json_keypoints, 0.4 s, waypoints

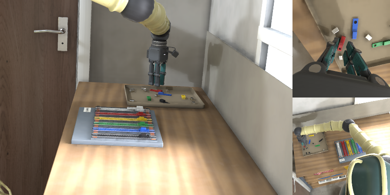R 876 -94 51, 0 0 -100, -92 -39 0, 25. Base. Camera -389 -1676 509, 59 77 -26, 80 -59 6
{"arm": {"points": [876.7, -93.8, 170.6, 897.3, -84.9, 50.6, 855.6, -102.6, 50.7]}, "base": [0.0, 0.0, 0.000]}

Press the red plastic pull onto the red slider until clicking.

{"arm": {"points": [876.1, -95.6, 169.5, 897.5, -86.5, 49.6, 855.9, -104.3, 49.3]}}
